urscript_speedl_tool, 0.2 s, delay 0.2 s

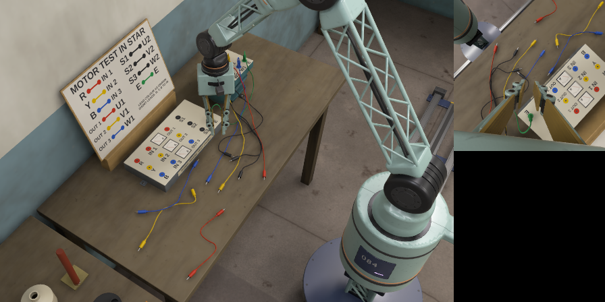R -40 1355 1177, 2 98 -19, -100 0 -6, 24. Base. Camera 2281, 0 78 62, 100 1 0

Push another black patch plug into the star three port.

speedl(in_tool([-0.002, -0.015, 0.054, 0.50, 0.77, -1.08]), a=5)
rq_move(220)
set_base([0.000, 0.000, 0.00])
